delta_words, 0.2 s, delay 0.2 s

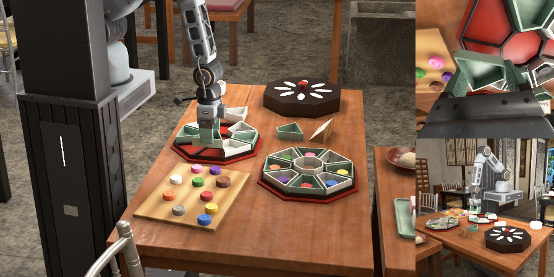R -10 758 1657, 1 100 -1, 24 0 97, 73. Base. Camera 834, -1 42 91, 100 2 0

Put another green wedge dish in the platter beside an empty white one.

R left 1 down 11 tipaway 0 close 6 B500500500
